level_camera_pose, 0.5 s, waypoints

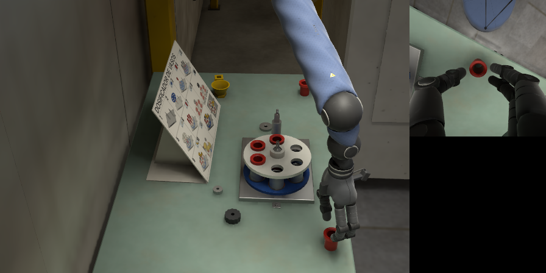R 299 1104 1083, 1 100 0, 31 0 -95, 49, tips 0 -37 176, 15 35 178, -15 35 178. Base. Camera 2009, -2 60 80, 100 3 0
R575776521501600500531500405049t500500500i500500500m500500500 B500500500

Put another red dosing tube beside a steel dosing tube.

R574781521501600500531500405053t500498500i500501500m500502500
